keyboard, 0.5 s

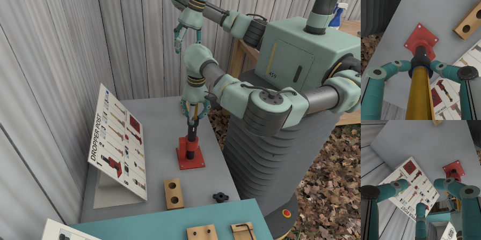R 15 389 874, -29 95 -8, 56 10 -82, 50, tips 0 -33 146, 29 16 146, -29 16 146. L 63 562 662, 0 100 0, -23 0 -97, 38, tips 0 27 146, 23 -14 147, -24 -13 147. Base. Camera 799, 2 66 75, 100 -3 0

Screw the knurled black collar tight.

R> x1 L> s1 e59 x15
